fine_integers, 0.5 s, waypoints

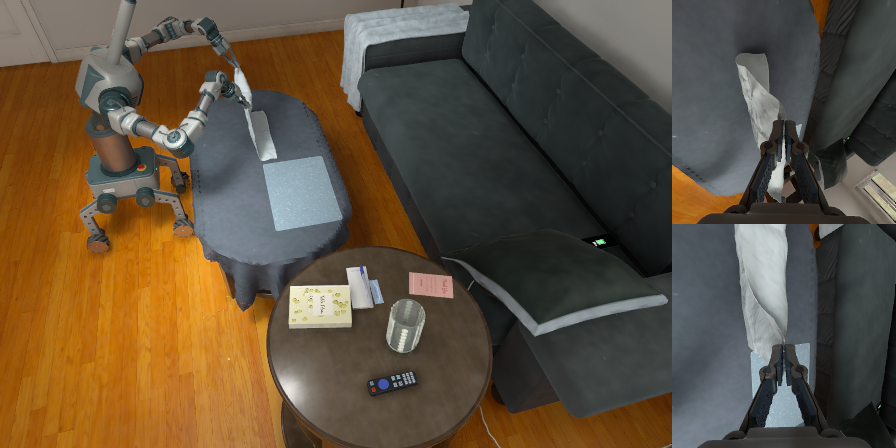R 664 -177 302, 49 28 -82, 86 1 52, 2. L 662 171 301, 49 -27 -83, 86 -1 51, 2. Base. Camera 591 -1987 1521, 18 63 -75, 97 -26 1
66362,-17682,30240,19091,20958,8338,189,66201,17131,30148,18858,17391,2554,164,0,0,0

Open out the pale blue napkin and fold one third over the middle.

51942,-17725,15677,21113,21941,4386,0,51791,16912,15658,20517,19950,1033,0,-12,-6,2
